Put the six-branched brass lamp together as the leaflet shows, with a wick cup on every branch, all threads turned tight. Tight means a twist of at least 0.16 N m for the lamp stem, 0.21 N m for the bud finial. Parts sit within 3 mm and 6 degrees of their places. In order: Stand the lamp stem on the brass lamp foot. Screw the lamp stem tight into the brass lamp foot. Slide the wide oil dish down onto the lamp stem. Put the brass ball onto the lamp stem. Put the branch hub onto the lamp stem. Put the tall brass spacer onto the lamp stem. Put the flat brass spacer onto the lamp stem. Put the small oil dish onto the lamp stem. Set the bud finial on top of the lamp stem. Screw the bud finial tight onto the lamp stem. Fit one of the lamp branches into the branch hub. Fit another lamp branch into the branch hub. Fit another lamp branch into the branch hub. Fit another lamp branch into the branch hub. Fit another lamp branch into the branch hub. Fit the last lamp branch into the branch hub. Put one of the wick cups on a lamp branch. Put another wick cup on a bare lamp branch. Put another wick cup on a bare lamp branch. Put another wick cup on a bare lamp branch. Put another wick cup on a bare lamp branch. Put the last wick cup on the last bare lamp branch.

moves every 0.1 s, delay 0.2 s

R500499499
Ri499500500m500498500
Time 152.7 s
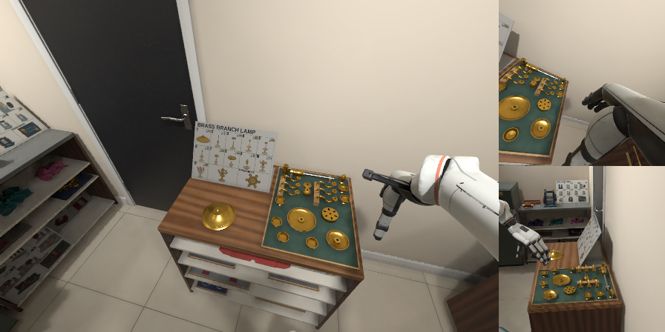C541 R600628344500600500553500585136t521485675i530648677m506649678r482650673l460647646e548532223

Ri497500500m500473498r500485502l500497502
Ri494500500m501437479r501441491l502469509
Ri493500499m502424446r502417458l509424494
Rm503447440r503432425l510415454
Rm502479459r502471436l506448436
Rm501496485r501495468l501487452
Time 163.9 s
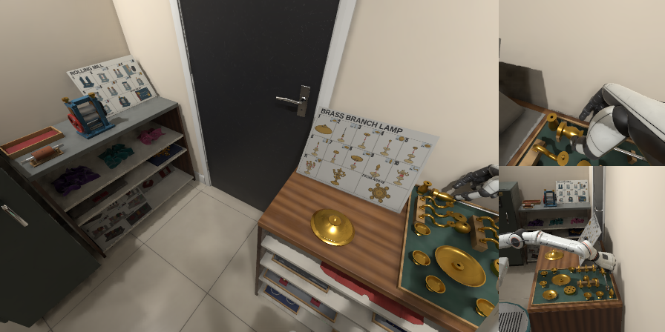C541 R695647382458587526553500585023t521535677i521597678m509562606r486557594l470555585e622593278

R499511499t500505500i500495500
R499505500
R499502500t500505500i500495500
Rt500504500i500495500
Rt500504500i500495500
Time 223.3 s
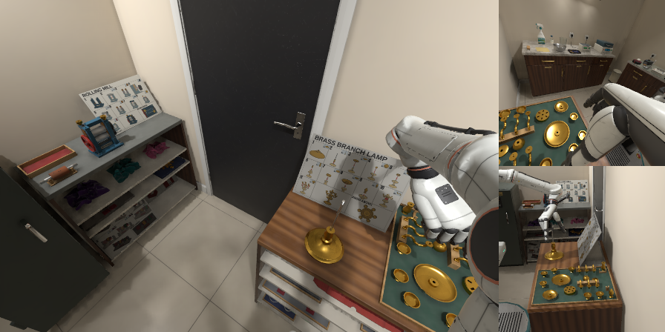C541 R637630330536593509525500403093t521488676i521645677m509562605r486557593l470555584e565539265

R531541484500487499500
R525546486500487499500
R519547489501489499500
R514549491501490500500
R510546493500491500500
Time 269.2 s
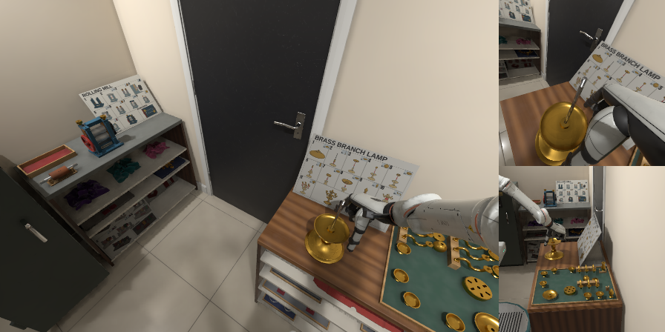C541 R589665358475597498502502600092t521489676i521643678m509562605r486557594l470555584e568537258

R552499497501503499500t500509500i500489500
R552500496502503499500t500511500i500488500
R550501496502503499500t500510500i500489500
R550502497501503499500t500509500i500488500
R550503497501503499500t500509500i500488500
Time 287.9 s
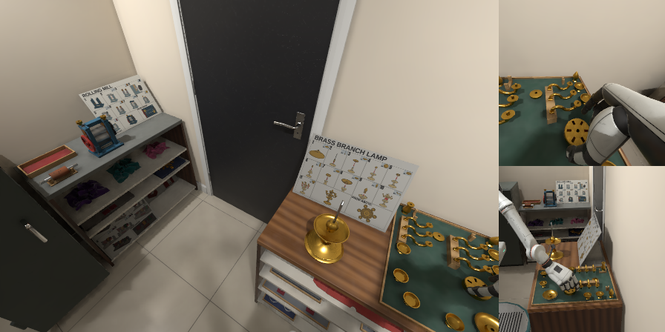C541 R694687317489594532594499533055t521514677i521619678m509562605r486557594l470556584e605553253

R500507499
R499504499
R499500500
hold
hold
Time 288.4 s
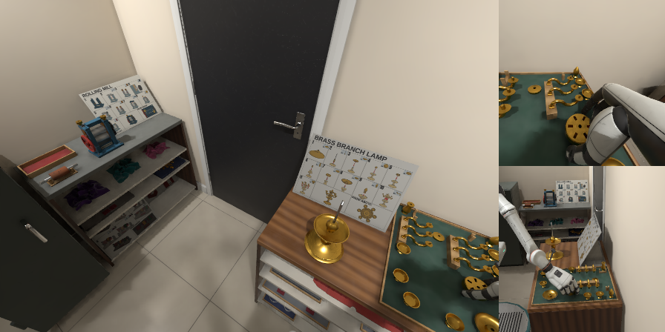C541 R694693317489594533595499533055t521514677i521619678m509562605r486557594l470556584e609557255

hold
R499500499
hold
hold
R499500500
hold
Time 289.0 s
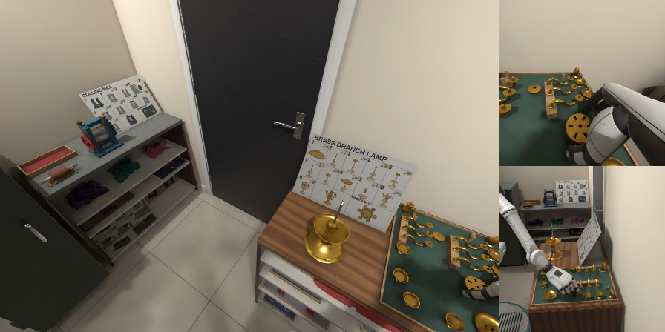C541 R694693317489594533595499532054t522514677i521619678m509562605r486557594l470556584e609557255

hold
Rt500508500i500495500
R499499500
Ri500495500
R500499500i500495500
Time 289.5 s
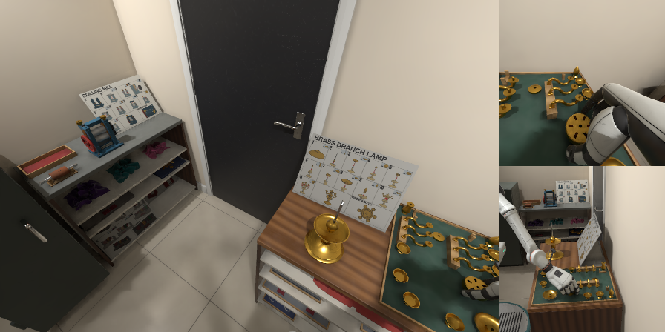C541 R694693317489594533595499533052t522516677i521617678m509562605r486557594l470556584e609557255

Rt500504500i500495500
Ri500495500
Rt500504500i500501500
Ri501496500
Rt500511499i501489499m500500497r500500497l500500497
Rt501518497i502481497m500499495r500500496
R500498500t501520497i502480497r500500496l501500496
R499491499t501521497i502478497m500500495r500500496l501501496
R498481499m500500495r500500496
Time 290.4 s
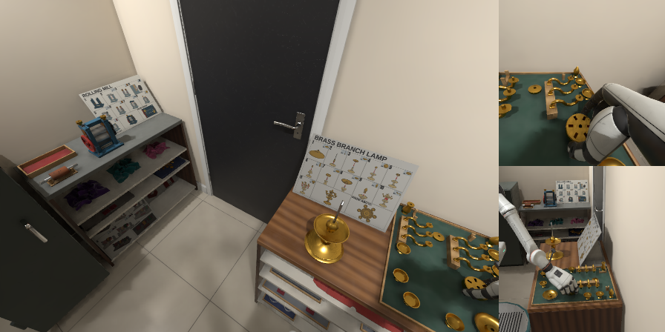C541 R694693317489594533595499532042t522522677i522610678m509561602r486557591l470556582e609557255

R494468500m500500496r500501496l501501497
R486458499t502522497m500500496r500501496l500501497
R474456500i502479496m500500496r499501496l500501497
R464459502m500500496r499501496l500501497
R456465505m500501497r499501497l500501497
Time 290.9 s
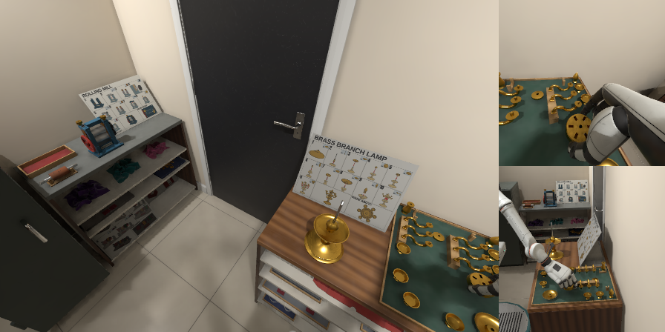C541 R691682317490594533595499532041t521522677i522609678m509561595r486558585l470557577e601550252

R452469508
R450473511500496501500t503522497m500502498r500502498l500501498
R451476513500492501500
R452478515500487501500
R451478519500481501500m500501499r499502499
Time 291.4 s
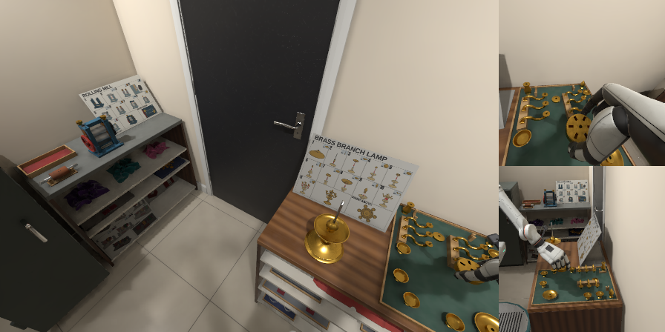C541 R669663320490594533594498533042t521522677i522609678m509562590r486559581l469559573e578537246

R453479522500477501500
R455479524500474502500
R457478526501472502500
R458478528501471502500
R458478530501469502500
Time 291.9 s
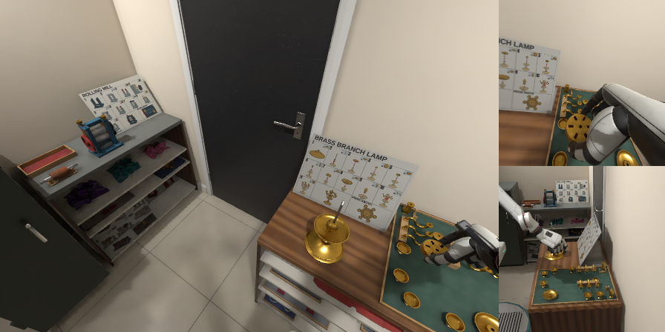C541 R642652331480594527577498564043t521522677i522609678m509564589r485561579l469560572e565533241

R459477532501469502500
R459476533501469502500
R460475533501469502500
R459474532501470502500
R460474530500473502500
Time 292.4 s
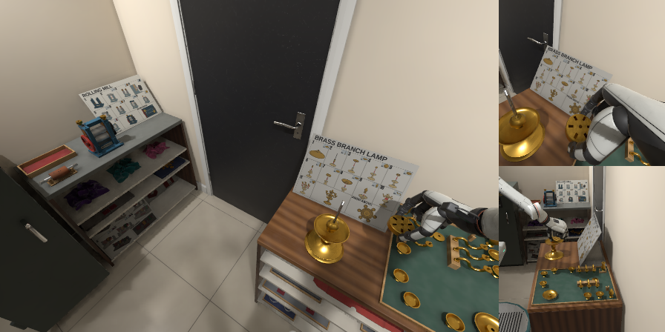C541 R619642346469594511531499595043t522522677i522609678m509564589r485561579l469559572e566534245

R461474525500477502500
R464476519501481502500
R468478511501486502500
R473481506501490502500
R479484501501493502500
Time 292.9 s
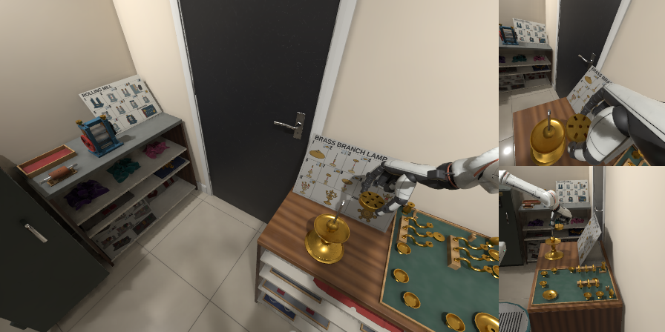C541 R597629360467594494484500599043t522522677i522609678m509564589r485561579l469559572e569536254

R485488498501495501500
R492493498
R497496499500499501500
hold
hold
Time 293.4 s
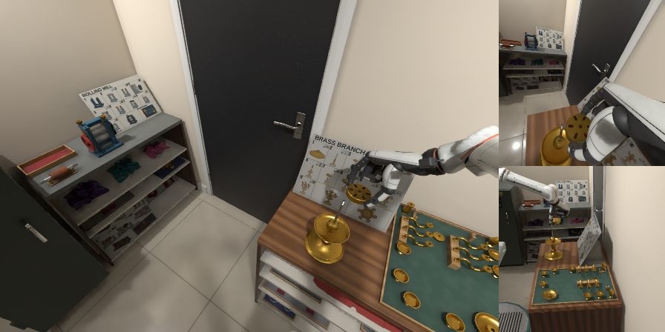C541 R587623361468594491472499596043t522522677i522609678m509564589r485561579l469559572e567535254

R500497498500500501500
hold
hold
hold
hold
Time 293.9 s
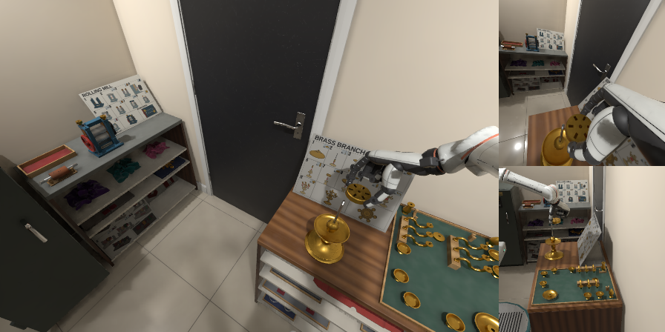C541 R587623361466594491471499596043t522522677i522609678m509564589r485561579l469559572e567536254

hold
R501497498
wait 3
R493498497500500499500
R486498495500500498500
R481498493500500498500
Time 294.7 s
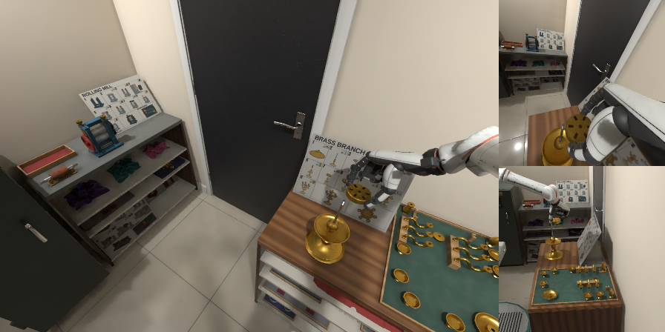C541 R587623360466594491471499596043t522522677i522609678m509564589r485561579l469559572e567536254

R480498493501500498500
R484498494500500498500
R489497495t503522497i501480497
R495498497
R497499498
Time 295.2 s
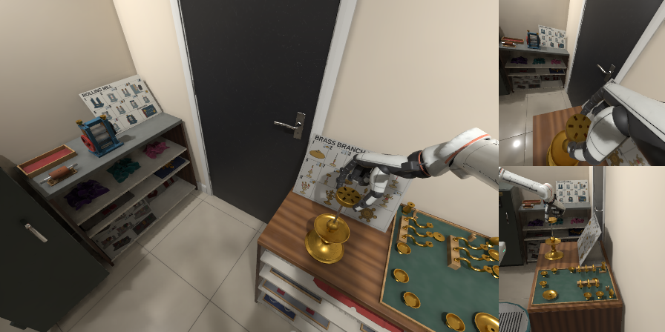C541 R578624358470595491471500596043t522522677i521609678m509564589r485561579l469559572e562534249

R499500499
R500500499
R500501498
R500502498
R501502498
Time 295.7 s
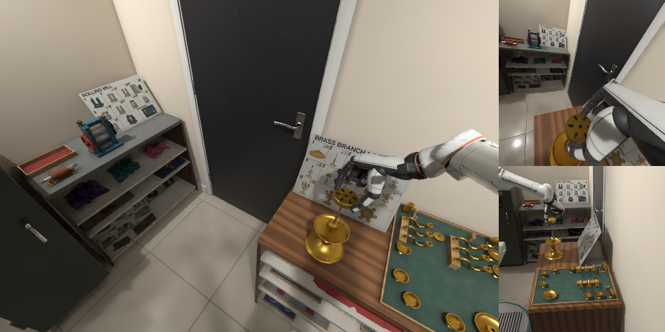C541 R577625357470595490471500596043t522523677i520609678m509564589r485561579l469559572e561533248

R501501499
hold
R500498499
hold
Rt500521496i503479496
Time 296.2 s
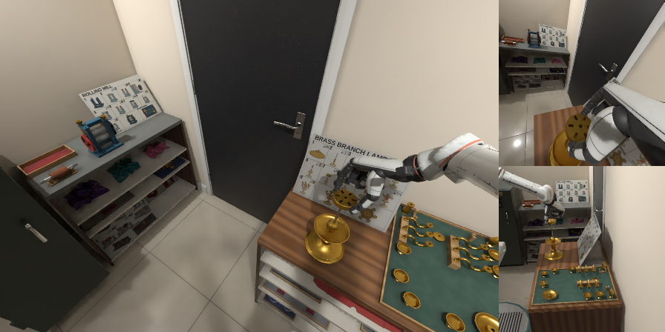C541 R577627357470595490471501596043t523523677i520609678m509564589r485561579l469559572e562533249

R500498498
R500503498
R500510498
R500518499
R501524499
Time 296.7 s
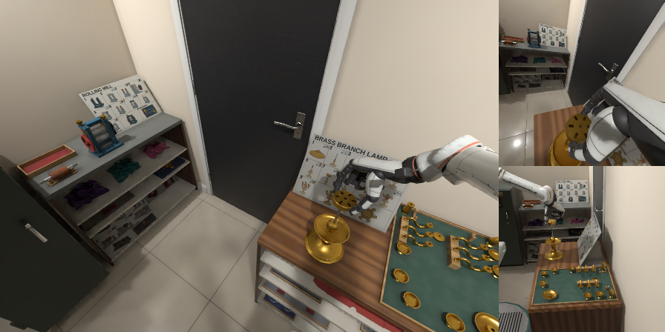C541 R577629357470595490471500596043t521523676i521609678m509564589r485561579l469559572e562534249

R500535498
R501532498
R501528497501500499500
R501524498
R501520498
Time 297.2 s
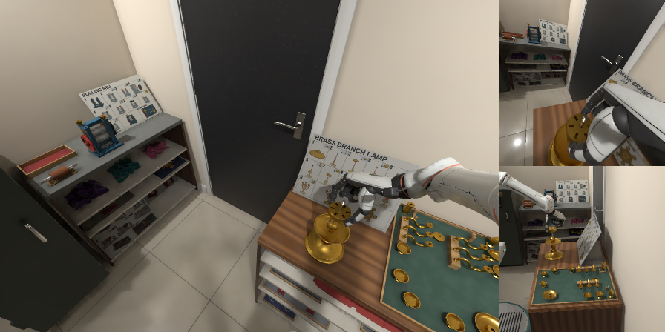C541 R577644357469595490471501596043t521522676i521609678m509564589r485561579l469559572e565535254

R501516498
R501510498
R500508498t502516498i502484498
R500504498t501505500i501495500
R501500498t500499500i500501500
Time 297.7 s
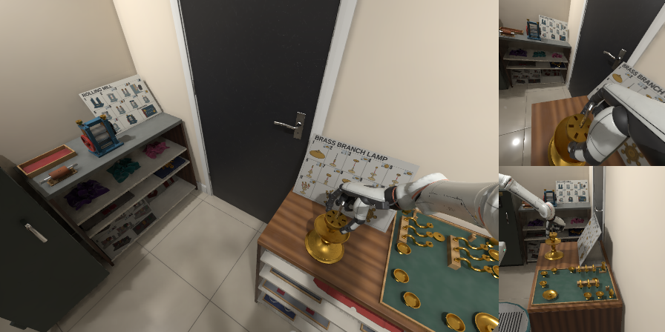C541 R577654357470595491471500596043t521522676i521609678m509564589r485561579l469559572e568537259

Rt500499500
Rt500498500i500501500
Rt500498500i500501500
Rt500495500i500504500m500499503r500499502l500499502
Rt500497500i500504500m500499508
Rm500499508r500497508l501497507
R501498499m500500509r500498505l501498504
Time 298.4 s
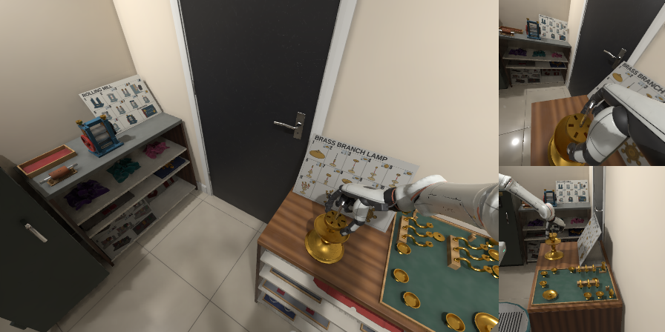C541 R577655357470595491471500596049t521519676i521613678m509564589r485561580l469559572e568537259

R505495500500501500500i500499500m500499508r501496506l501498507
R513492502500503500500m500499507r501498505l501499506
R526492503500506500500r500498504l501499506
R538494504500509499500t500504500i500497500r500501505
R547497503500512498500t500510500i500491500
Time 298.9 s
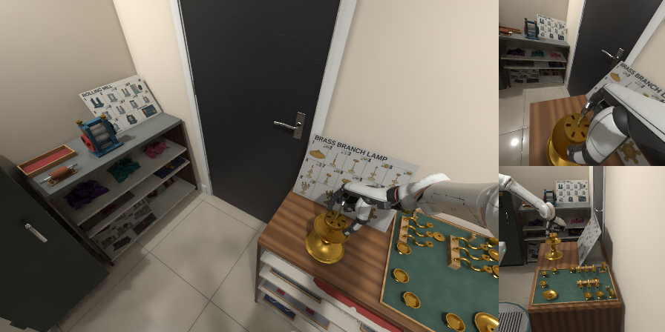C541 R580654358470595492473500596051t521517676i521616678m509562604r486556589l469556582e568537259

R550499502501515498500t500512500i500488500
R550501502501517498500t500511500i500488500
R550503502500518497500t500510500i500495500
R547504503500518497500i500494500
R545503505500518497500t500502500
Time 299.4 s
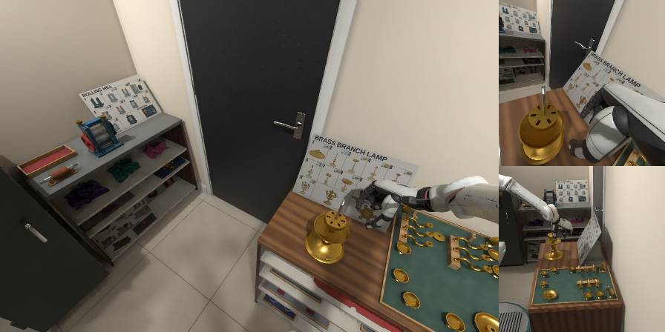C541 R604652361470595499497500600032t522529676i521603678m509562605r486557594l470555585e574539260

R543504507500518496500i500498500
R541504509500519496500t500505499i501494499m500500499r499501498l500501498
R540504512500519496500t500502500i500499500m500500501r499500500l501500500
R539504515499518496500t500503499i500496499m499500500r500500499l501500500
R536504517499518497500t500506499i500493499m500500496r500501497l501500497
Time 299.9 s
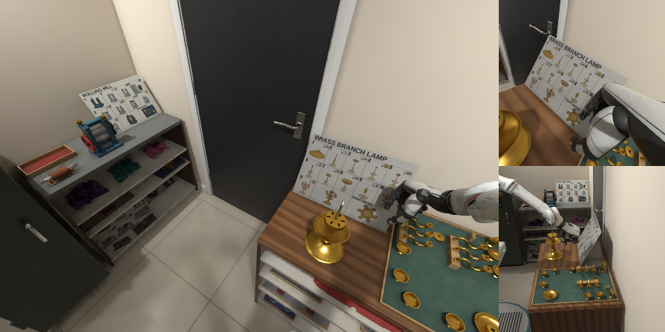C541 R629655365475596507530501595023t522535676i522598678m509562605r486557593l470555584e580541262

R536504520500518496500t500499500i500501500m500500501r500500501l500500501
R534504523500517496500t500497501l500500501
R534505525499518496500l500500502
R533507527499517497500i499501500
R533509529500516497500
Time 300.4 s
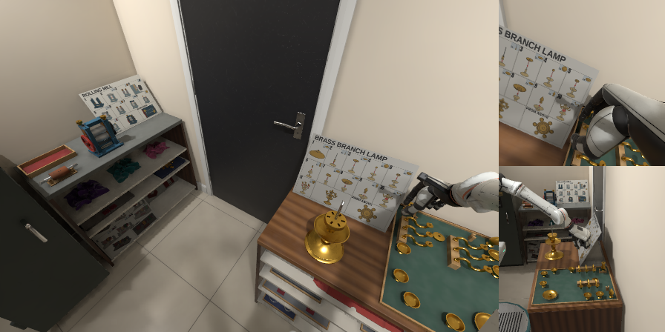C541 R650658375481597513560501580020t521538676i522596678m509561605r486557593l470555584e586547270

R532513528500515497500
R530515526499514497500
R527517523499512497500
R522518517500509497500
R517517511500507497500
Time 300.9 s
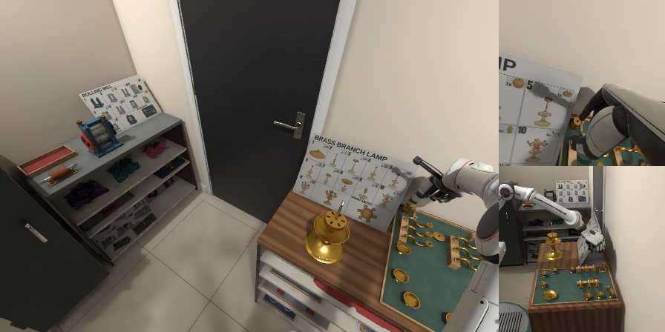C541 R668665390487598514581502559022t521536677i521597678m509561606r486557594l470556585e593561283

R513514507501505498500
R507508504
R503503501
R500499500
R499499499500501499500
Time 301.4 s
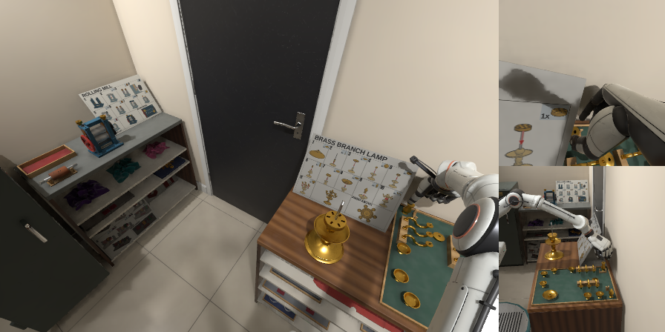C541 R677673396490598515587501549022t521536677i521597678m509561606r486557594l470556585e598572290

hold
hold
R499507499
R499514498500499500500
R499519498
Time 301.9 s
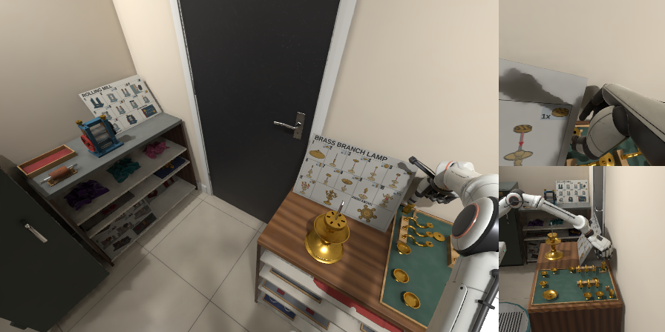C541 R677673396492598515587500549022t521536677i521597678m509561606r486557594l470556585e598572290

R500518499
R500515499
R500511499t500503500i500498500
R499507499t500505500i500496500
R499503499t500505500
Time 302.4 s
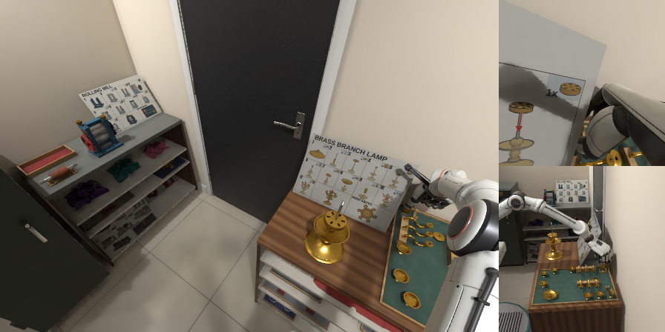C541 R677682396491598515587500549022t521536677i521597678m509561606r486557594l470556585e599576292

R500500499t500504500i500496500
Rt500504500i500496500
Rt500504500i500496500
Rt500504500i500496500
Rt499504500i500496500
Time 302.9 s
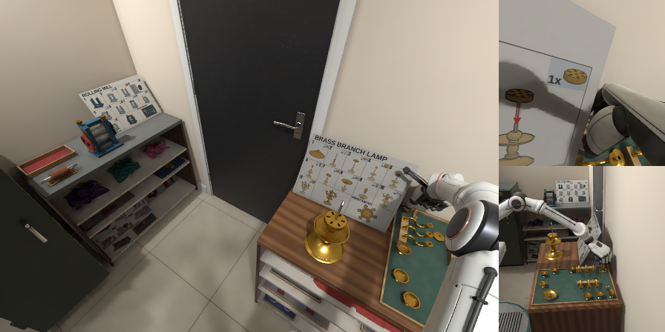C541 R677685396491598515587500549013t522542677i522592678m509561606r486557594l470556585e599577292

R499500499t499504500i500496500
Rt500499500i501495500
R500499499i500495500
Rt500501500i500499500
Rt501507498i501496498m500500498r500500498l500500499
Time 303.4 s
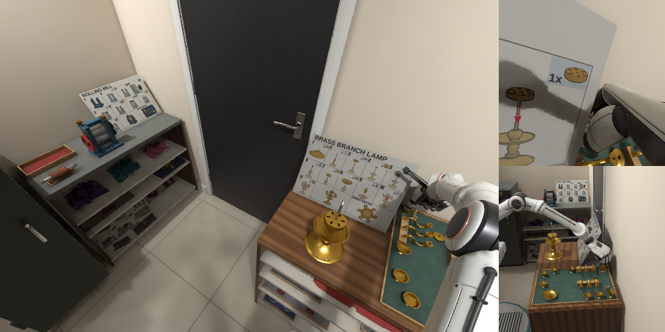C541 R677685396491598515587500549005t521547677i522586678m509561606r486557594l470556585e599577292

R499498499t501513497i502491497m500499495r500500496l501500496
R499490499t501516495i502486495r500500496
R499480499500499500500t501514496m500500495r500500496l501501496
R498468498500496500500m500500495r500500496l501501496
R496461494500493500500r500501496
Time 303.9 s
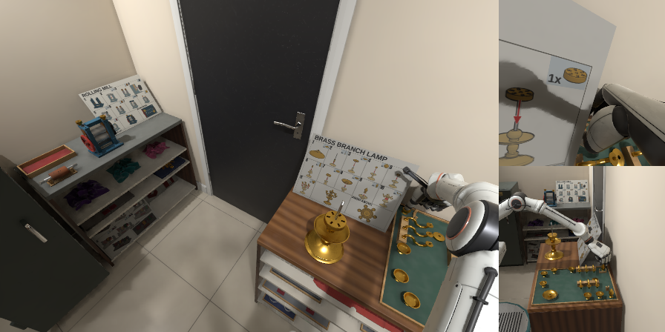C541 R677684396491598515587500549002t522549676i523584678m509561602r486557591l470556581e599576292

R489454488500490500500m500500496r500501496l500501497
R480453481500488500500m500500496r500501496l500501497
R471458477500486501500
R465465475499485501500m500500496r500501496l500501497
R460471476499484501500
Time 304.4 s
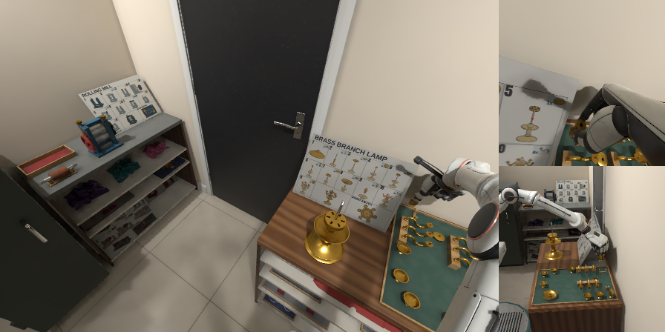C541 R672663391491599514579499561002t521549676i522583677m509561595r486557584l470558576e594562283

R457472476499482502500m500501497r499502498l500501498
R455475477499481502500
R455476479500481502500m500502498r499502499l500501499
R453476481499481503500
R452476482499481503500
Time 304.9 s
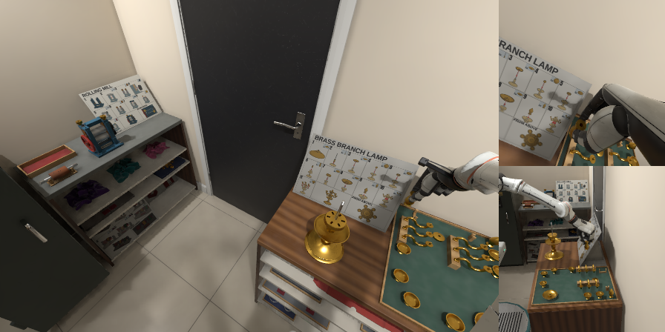C541 R651648378488599510557499582002t521549676i522583677m510562591r486559580l469559573e583546269

R452477483499480502500
R451477484499480502500
R452476486499482502500
R452476486499483502500
R450475486499483502500
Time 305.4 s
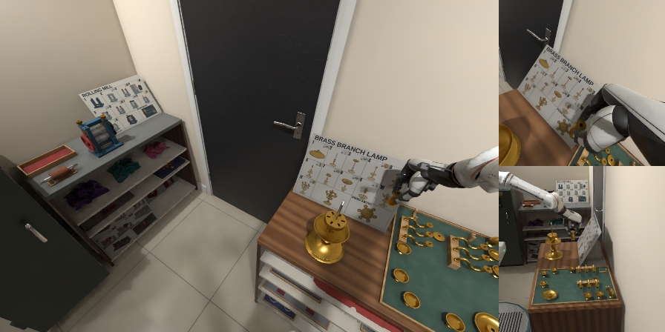C541 R625635369485599505524499597003t521549676i522583677m510564589r485560580l469560572e571537257

R451476488499484502500
R455478489499487503500
R460479490499489502500
R465482492499491502500
R472485494499493502500
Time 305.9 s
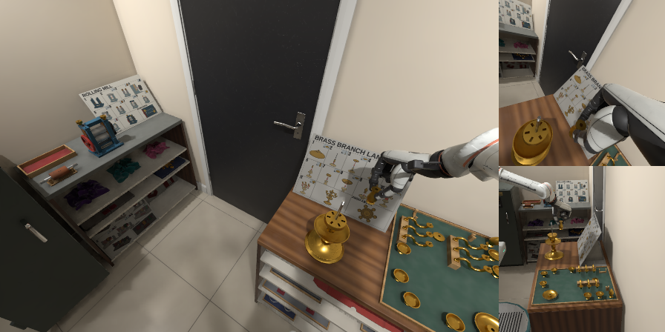C541 R599623362484599500495499600003t521549676i522583677m510564589r485560580l469560572e562533246

R479489495499495502500
R485491496
R491494497
R497497498500499501500
hold
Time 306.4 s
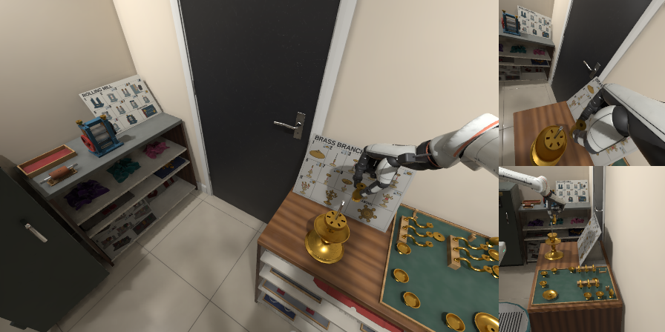C541 R585616359483599497484500599003t521549676i522583677m510564589r485560580l469560572e557532241

hold
hold
R493499498501500500500
R486499496502500500500
R483499495503500501500
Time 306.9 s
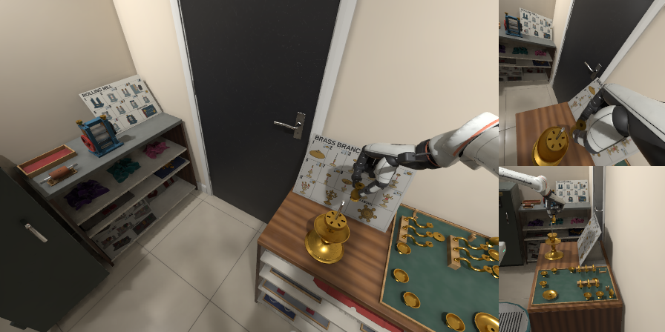C541 R584616358483598497483500599003t521549676i522583677m510564589r485560580l469560572e557532241

R485499496
R490500497502500501500
R496500498
R499501498
R500502499
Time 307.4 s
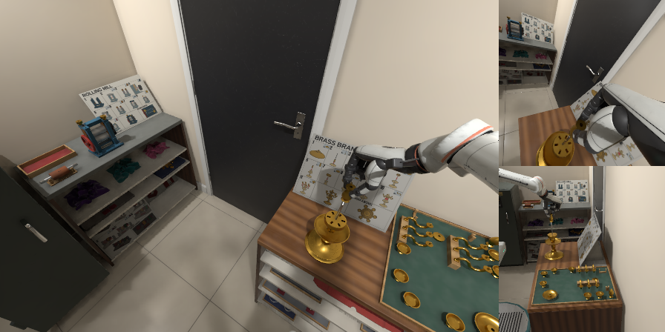C541 R577616357482598501483496599003t521549676i522583677m510564589r485560580l469560572e554531236

R500503499
R500503499
R500503499
R501503499
hold
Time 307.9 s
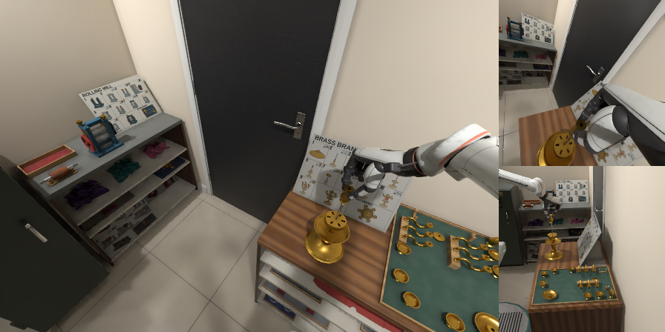C541 R577618357481598501483496599003t521549676i522583677m510564589r485560580l469560572e554531236

hold
hold
R500505499
R500513498
R500522498
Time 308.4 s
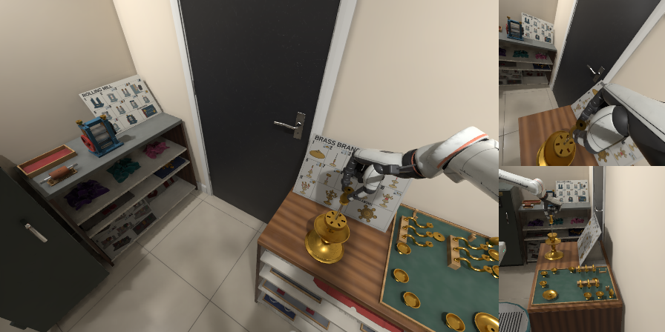C541 R577619357481598501483496599003t521549676i522583677m510564589r485560580l469560572e554531236

R500527499
R500528499
R500527498
R500523498
R500519498500501499500
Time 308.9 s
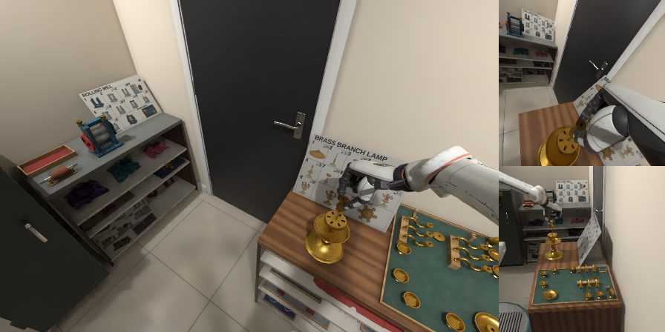C541 R577632357481598501483496599003t521549676i522583677m510564589r485560580l469560572e556532240

R500513498
R500508498t501509497i502490497r500501499
R500504498t500503499i500497499r500501500
Rt500499500i500501500r500499500
Rt500499500r500499500
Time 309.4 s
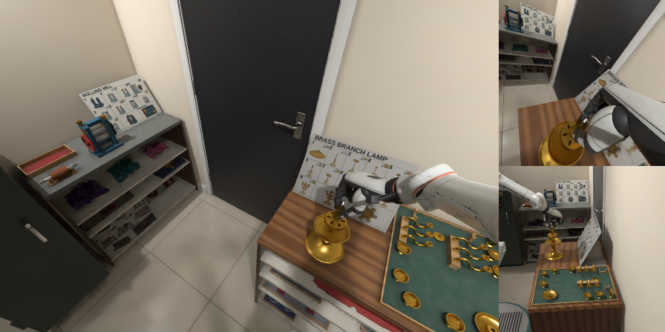C541 R577642357482598501484496599003t521549676i523584677m510564589r486560580l469560572e558532243

Rt500498500i500501500
Rt500497500i499501500
Rt500494500i499505499m500499502r500500502l500499502
Rt500490501i499512500m499501505r500499505
Ri499510500m499499506l501497507
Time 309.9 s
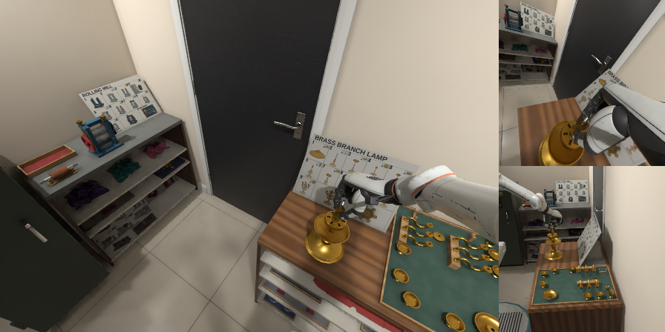C541 R577642357482598501484496599008t521546676i522587678m510564589r486560580l469560572e558532244

Rm499499511r500498509l502496506
Rt500497500l501498507
R502498500m500502505r500499506l501499505
R508495501i500499500m500500503r500500503l500501504
R516492501500501500500t500496500i500502500m500500503r500500503l501500502
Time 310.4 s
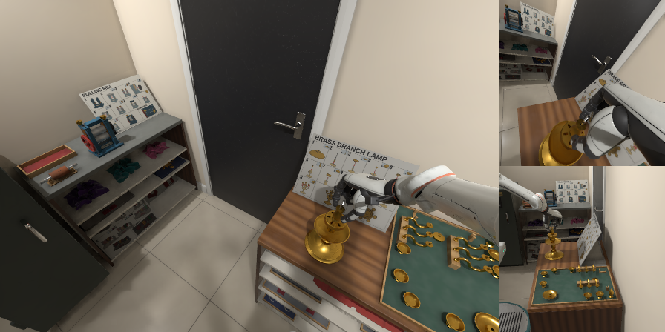C541 R577642357482598501484496599022t521536677i521598678m509562601r486557590l469555581e558532244

R530494502500502499500t500495500i500503500
R541497504500503499500m500500502
R549501504500504499500
R552505504500504498500
R552508503500505498500
